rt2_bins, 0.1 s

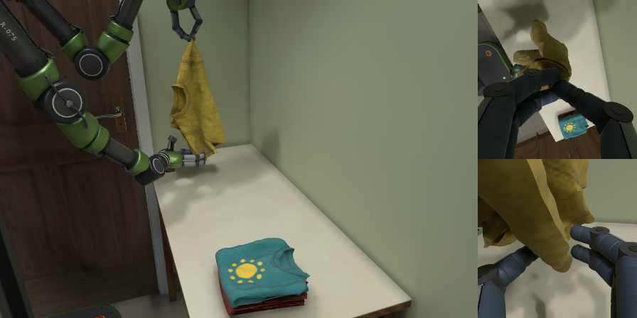R 603 85 140, 94 30 -13, 31 -95 0, 24, tips 0 -20 144, 12 21 145, -12 21 145. L 608 138 538, 20 0 -98, 89 -42 19, 0, tips 0 4 141, 12 -5 145, -12 -4 144. Base. Camera 353 -1122 649, 29 87 -40, 95 -32 -2

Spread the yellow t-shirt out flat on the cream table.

0 128 128 128 128 128 128 214 128 128 129 128 128 128 128 128 128 128 128 128 128 128 128 255 128 128 128 128 128 128 128 128 128 128 128 128
